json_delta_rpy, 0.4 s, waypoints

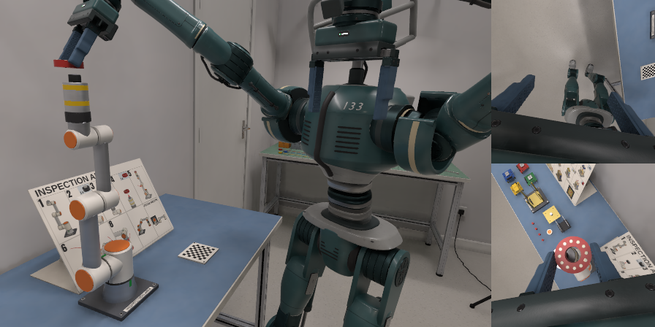R 659 -235 1385, 50 7 -86, 15 -99 0, 51. L 351 193 1322, 0 0 -100, 0 -100 0, 110. Base. Camera 778 482 1348, -61 -76 -25, -79 62 4

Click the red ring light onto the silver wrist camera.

{"right": {"position": {"x": -5.1, "y": 21.4, "z": -9.1}, "rotation": {"roll": 0.0, "pitch": 0.2, "yaw": -0.1}, "grip": 0.35}, "left": {"position": {"x": -0.1, "y": -0.3, "z": -0.1}}}
